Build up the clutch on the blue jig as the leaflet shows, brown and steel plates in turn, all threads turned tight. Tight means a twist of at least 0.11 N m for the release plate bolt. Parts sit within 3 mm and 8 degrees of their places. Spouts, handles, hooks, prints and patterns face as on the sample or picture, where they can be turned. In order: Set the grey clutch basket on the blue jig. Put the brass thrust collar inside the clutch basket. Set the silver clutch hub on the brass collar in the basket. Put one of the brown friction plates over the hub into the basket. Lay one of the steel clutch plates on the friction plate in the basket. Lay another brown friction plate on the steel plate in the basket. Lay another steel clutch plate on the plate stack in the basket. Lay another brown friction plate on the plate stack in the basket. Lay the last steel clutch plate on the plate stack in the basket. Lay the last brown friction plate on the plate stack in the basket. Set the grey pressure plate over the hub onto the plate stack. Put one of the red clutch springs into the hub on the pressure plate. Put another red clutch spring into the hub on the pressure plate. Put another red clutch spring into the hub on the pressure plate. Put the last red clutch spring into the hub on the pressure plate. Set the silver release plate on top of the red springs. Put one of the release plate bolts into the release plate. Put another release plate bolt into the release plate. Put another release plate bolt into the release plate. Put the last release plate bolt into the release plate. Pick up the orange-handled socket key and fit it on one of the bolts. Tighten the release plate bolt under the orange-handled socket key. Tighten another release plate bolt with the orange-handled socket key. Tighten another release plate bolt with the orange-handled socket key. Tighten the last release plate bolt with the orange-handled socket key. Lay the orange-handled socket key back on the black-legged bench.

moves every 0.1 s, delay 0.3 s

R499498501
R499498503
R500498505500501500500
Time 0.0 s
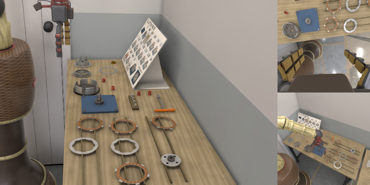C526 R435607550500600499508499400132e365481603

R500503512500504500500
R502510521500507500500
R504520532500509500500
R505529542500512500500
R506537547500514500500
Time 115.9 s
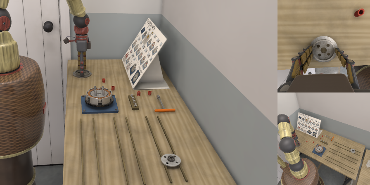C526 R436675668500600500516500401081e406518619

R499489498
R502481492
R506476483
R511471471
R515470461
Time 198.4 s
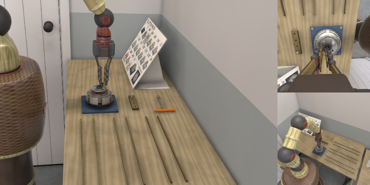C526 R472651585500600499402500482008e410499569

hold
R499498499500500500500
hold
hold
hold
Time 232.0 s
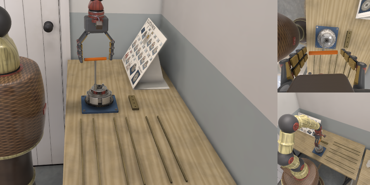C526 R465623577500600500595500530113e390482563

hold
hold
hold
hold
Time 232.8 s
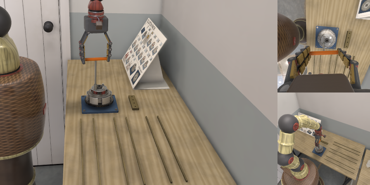C526 R465623577500600500595500530093e390482562

R499499499500520500500
R499499499500541500500
R499499498500551500500
R499499498500551500500
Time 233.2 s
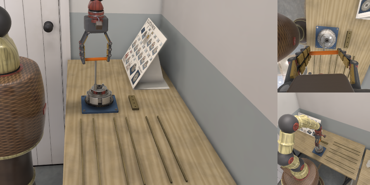C526 R465623577500600500598500520093e390482563

R499499498500552500500
R500499499500548500500
R500499499500531500500
R499499499500512500500
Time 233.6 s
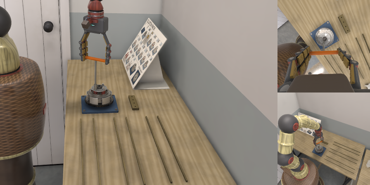C526 R465623577500600500586500449093e389482562

hold
hold
hold
hold
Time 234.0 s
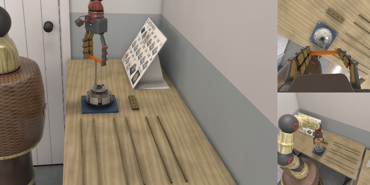C526 R465623577500600500569500428093e389482562

R500499498500522500500
R500499498500541500500
R499499498500533500500
R499499499500513500500
hold
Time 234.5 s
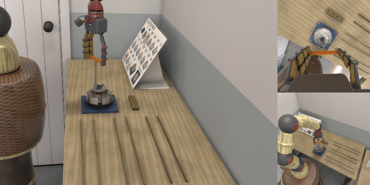C526 R465623577500600500553500415093e390482562

hold
R499499498500522500500
R499499498500541500500
R499499498500533500500
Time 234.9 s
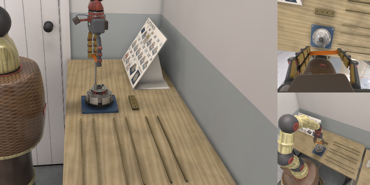C526 R465623577500600500535500406093e390482562

hold
R499499499
R499499499500500500500
hold
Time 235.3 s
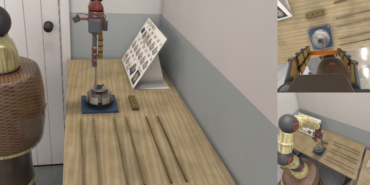C526 R465623577500600500496500400093e390482562

R499499499500502500500
R499499499500515500500
R499499499500527500500
R499499498500522500500
hold
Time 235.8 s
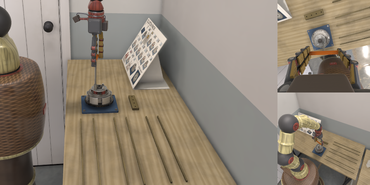C526 R465623577500600500493500400093e390482562

hold
R499499499500500500500
R499499499500502500500
R499499499500510500500
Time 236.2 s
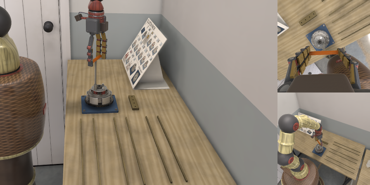C526 R465623577500600500469500405093e390482562

R499499499500517500500
R499499499500513500500
R499499499500505500500
hold
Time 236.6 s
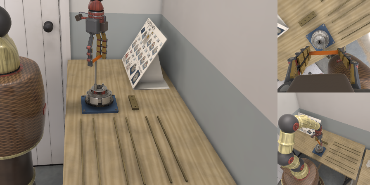C526 R465623577500600500460500408093e390482562

hold
R499499498500510500500
R499499498500518500500
R499499499500514500500
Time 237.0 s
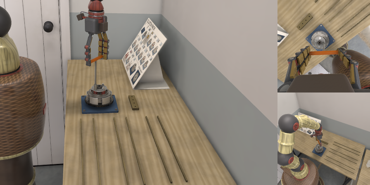C526 R465623577500600500453500412093e390482562

R499499499
R499499499500501500500
hold
hold
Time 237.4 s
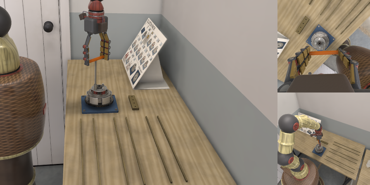C526 R465623577500600500438500421093e390482563

R499499498500522500500
R498499498500541500500
R498499499500533500500
R499499499500513500500
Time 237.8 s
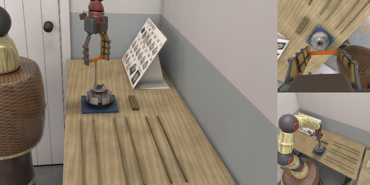C526 R465623577500600500430500429093e390482562

hold
hold
R499499499500515500500
R499499499500529500500
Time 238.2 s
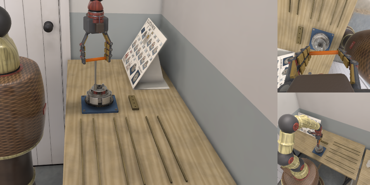C526 R465623577500600500412500452093e390482562

R499499498500523500500
R499499498500509499500
R499499499500502499500
hold
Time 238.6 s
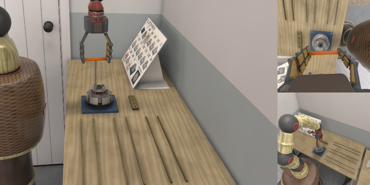C526 R465623577500600500403500476093e390482562

hold
R500499498500507500500
R500499498500512500500
hold
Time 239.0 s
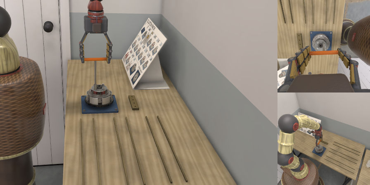C526 R465623577500600500403500477093e390482562

R499499499500504499500
hold
hold
R499499499500497500500
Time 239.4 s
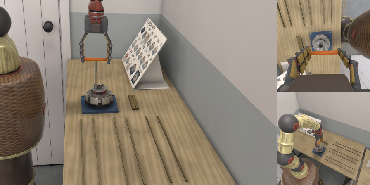C526 R465623577500600500401500487093e390482562

R499499499500494500500
R499497499500495499500
R499495499
R499493499
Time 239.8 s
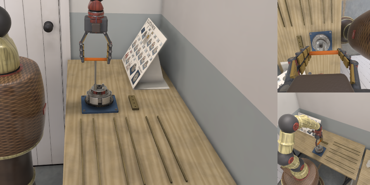C526 R465623577500600500401500484093e390482562

R499491499
R499490499
R499490499
hold
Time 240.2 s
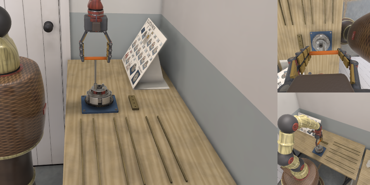C526 R465621577500600500402500482093e388482562

R499497499
hold
hold
R500499501502494498500
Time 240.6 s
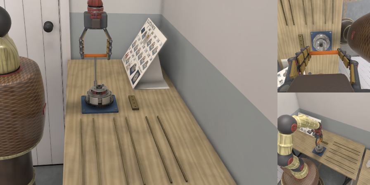C526 R465619577501600500402501482093e387481562

R500499505503487496500
R501499509504479493500
R502498512504475490500
R502498511504477490500
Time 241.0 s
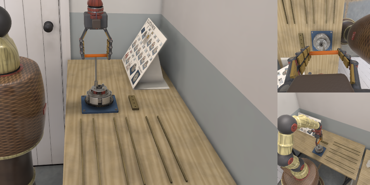C526 R465619578503600502404503473093e385481562

R502498508503484493500
R501499503502491497500
R500499500501497499500
hold
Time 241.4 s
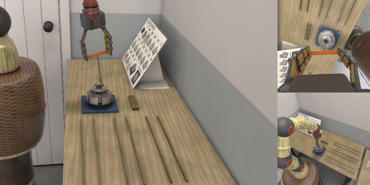C526 R466619583514599509418516446093e381481561

hold
hold
hold
R499498499
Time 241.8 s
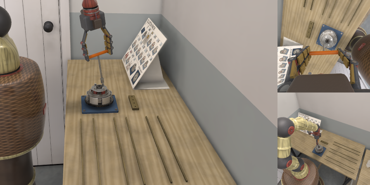C526 R467619583514598510419517444093e380481561

hold
R498498499
hold
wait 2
R500501498
